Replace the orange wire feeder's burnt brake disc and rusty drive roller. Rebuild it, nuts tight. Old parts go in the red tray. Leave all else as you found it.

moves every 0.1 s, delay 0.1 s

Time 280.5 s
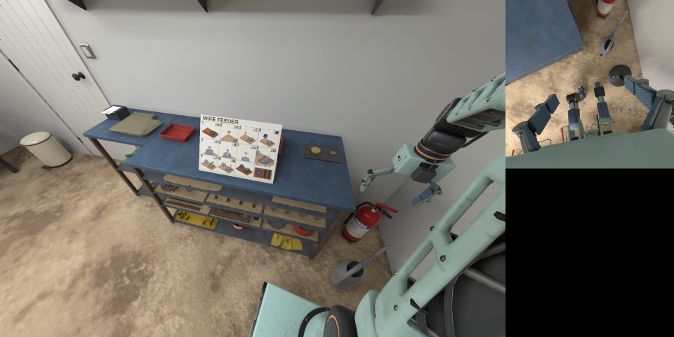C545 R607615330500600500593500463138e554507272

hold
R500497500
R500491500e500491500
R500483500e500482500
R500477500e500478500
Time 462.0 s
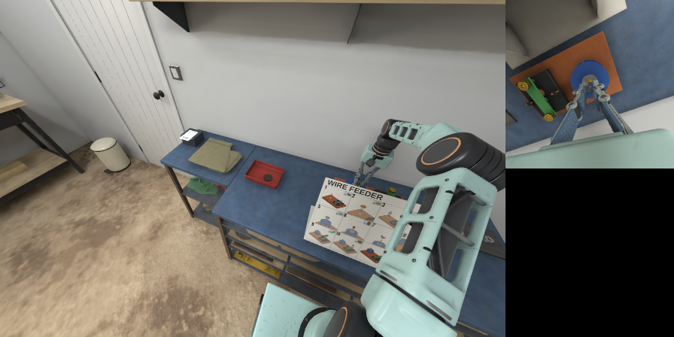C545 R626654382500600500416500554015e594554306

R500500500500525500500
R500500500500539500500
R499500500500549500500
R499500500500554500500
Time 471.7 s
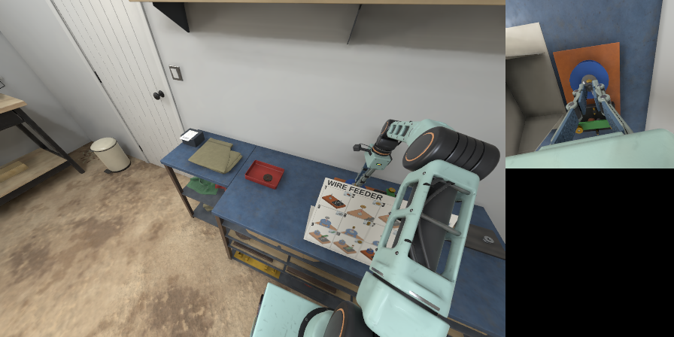C545 R626655382500600500548500588015e586553310

R499500501501555500500
R499500501500555500500
R499500501500554501500e487502508
R499500501501555501500
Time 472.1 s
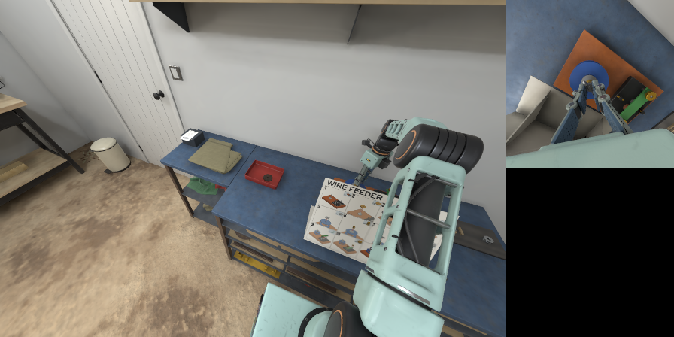C545 R626655382500600500597500524015e582553313

R499500501500555500500
R499500501500555500500
R499500501500556500500
R499500501500554500500
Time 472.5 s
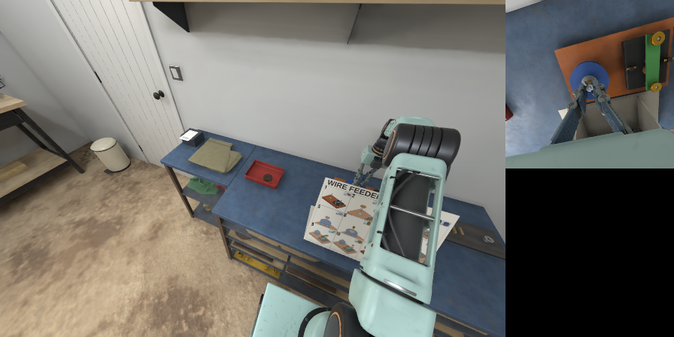C545 R626655382500600500588500452015e578553315

R499500501500555500500
R499500501501555500500
R499500501501556500500
R499500501500555500500
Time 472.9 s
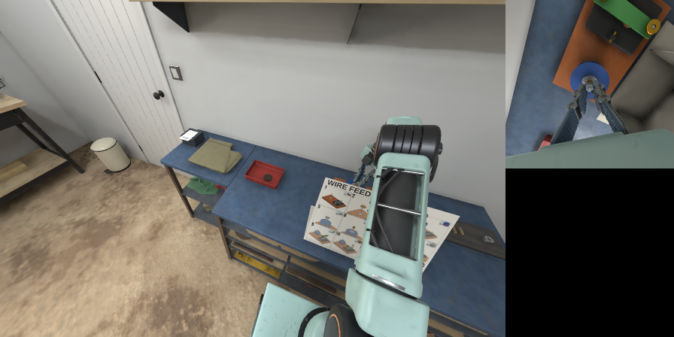C545 R626655382500600500524500403015e574554318

R499500501500554501500
R499501501501553500500
R499501500501555500500
R499501500500554500500
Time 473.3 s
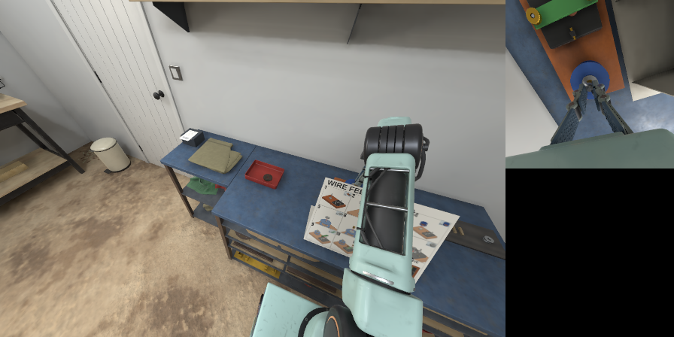C545 R626655382500600500443500418015e570556320

R499501500500555501500
R499501500500556501500
R498501500500556500500
R498501500500552500500
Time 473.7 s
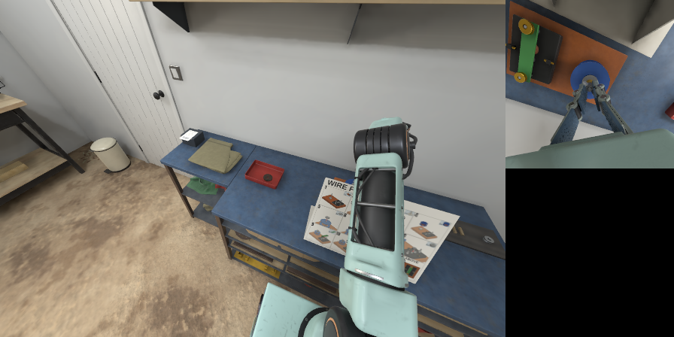C545 R626655382500600500400500497015e566559323

R498501500500543501500
R498501500500532501500e494506504
R498501500500517500500
hold
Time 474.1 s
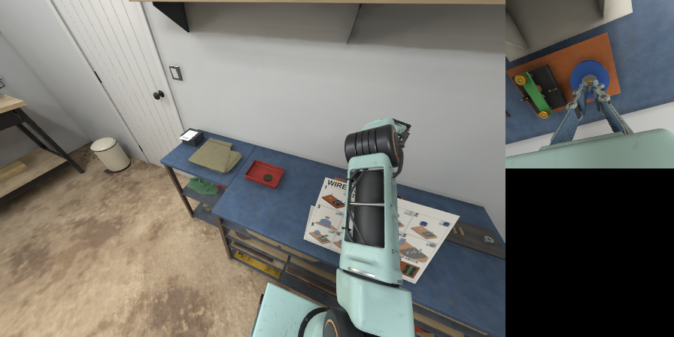C545 R626655382500600500415500552015e564561325

hold
R498501500500500501515
hold
hold
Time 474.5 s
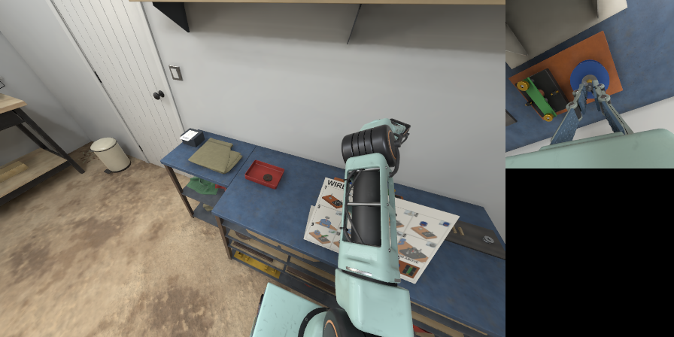C545 R626655382500600500416500554021e564561325

hold
R501500499500498500500
R500500500500490500500
R500500500500479500500
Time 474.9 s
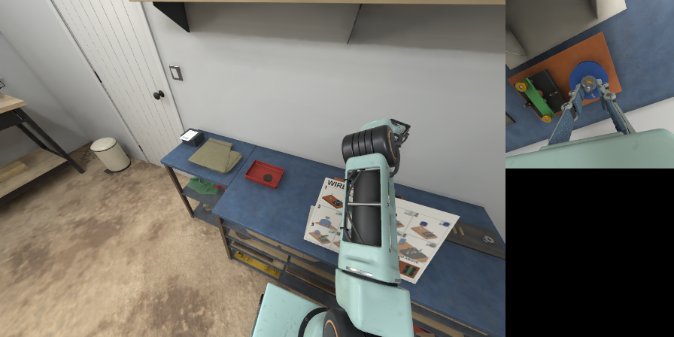C545 R626655382500600500414500552030e564561324

R501500500500463499500
R501500500500453499500
R500500500500459500500
R500499500500472500500
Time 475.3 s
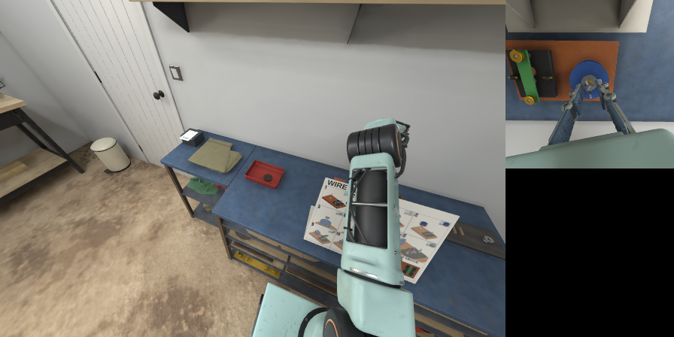C545 R626655382500600500400500505030e566559323

R500499500500485500500
hold
hold
R500501499500500500470
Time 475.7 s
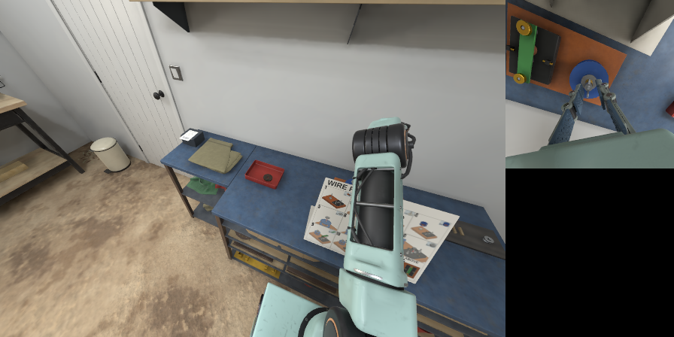C545 R626655382500600500402500478030e567558322

hold
R500500500
hold
hold
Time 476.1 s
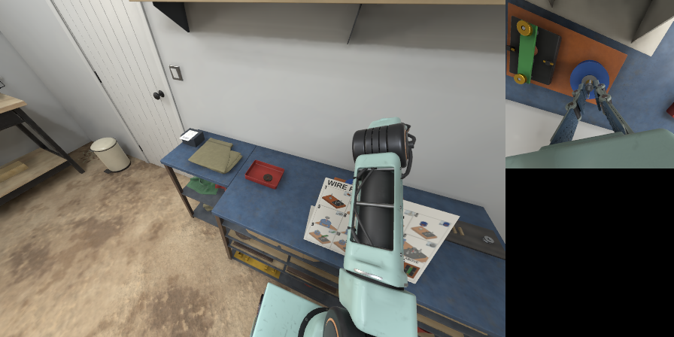C545 R626655382500600500402500478015e567558322

hold
R498499500500502500500
R498499500500511500500
R498499500500522500500
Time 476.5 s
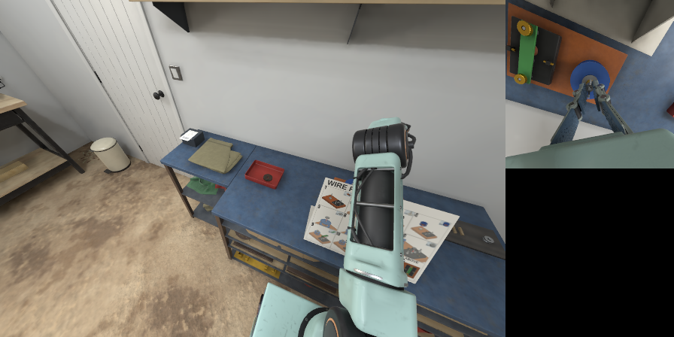C545 R626655382500600500402500481015e567558322

R498500500500537500500
R498500500500547501500
R498500500500542501500
R498500500500530500500
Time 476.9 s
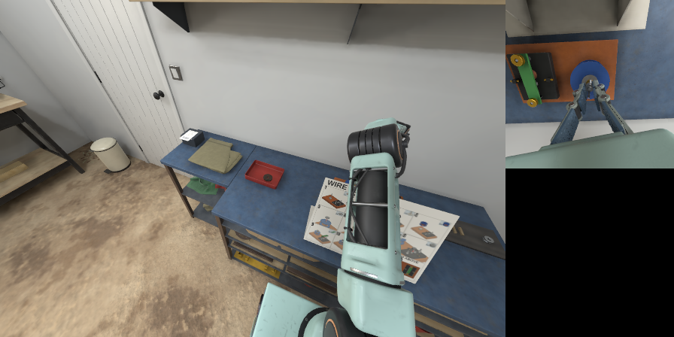C545 R626655382500600500407500536015e565560324

R498500500500516500500
R498500501500507501500
hold
hold
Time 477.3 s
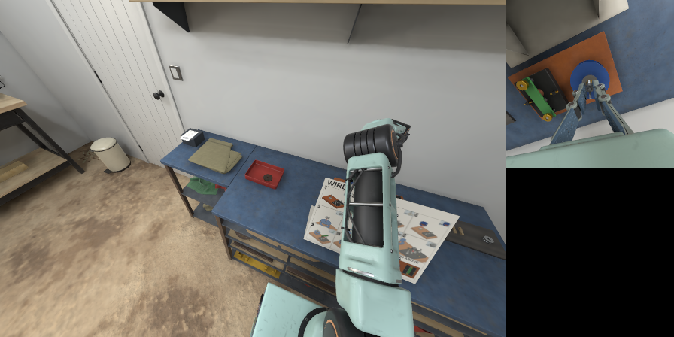C545 R626655382500600500415500553015e565560324

R498500501500501500526
hold
hold
hold
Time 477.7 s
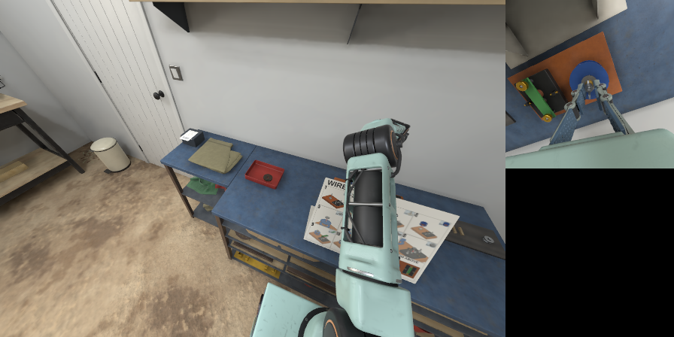C545 R626655382500600500415500553026e565561324

hold
hold
R500499500
R500493500
R500485500
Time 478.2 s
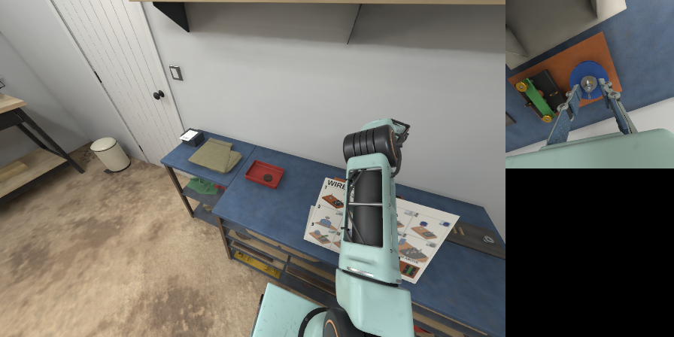C545 R626655382500600500416500554042e565561324

R500472500
R498463500500499500500
R487461499500495500500
R474467499499491500500e478479495
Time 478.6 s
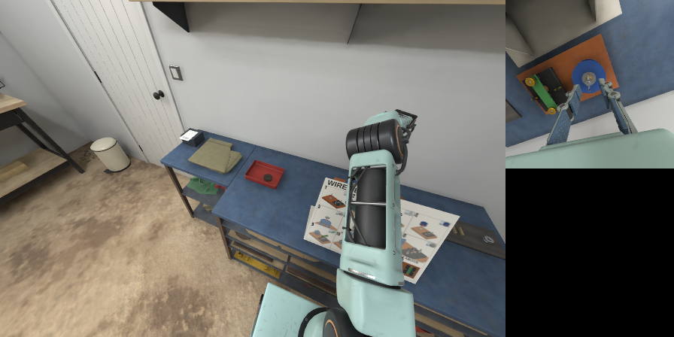C545 R625642382500600500415500553042e562553322

R460482500498486501500
R452496500498482501500
R449503499498481501500
R448505499498481501500
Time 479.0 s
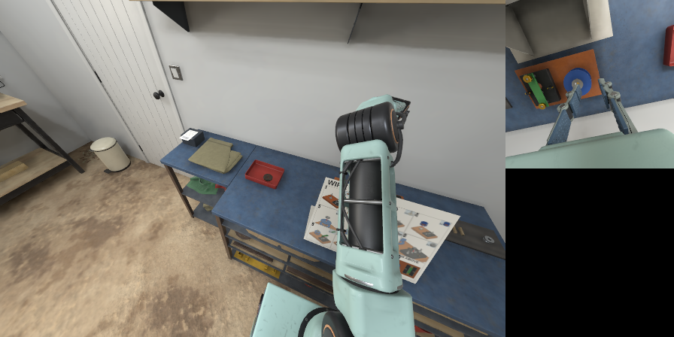C545 R610635382500600499407500536042e552546320

R452510500499483501500
R460515500499486501500
R474518499499491501500
R488518500499495501500
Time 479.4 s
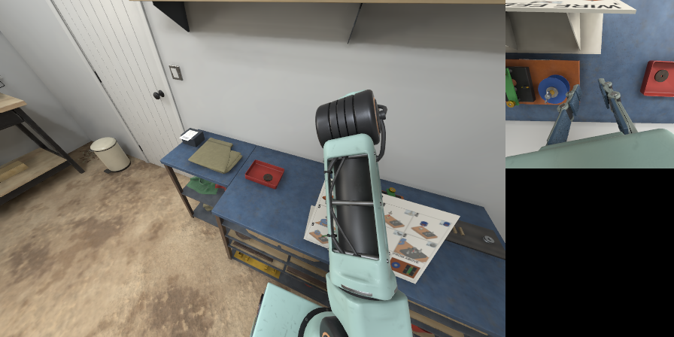C545 R589639381499600497401499510042e540540318

R496515500
R499508500
R500504500
hold
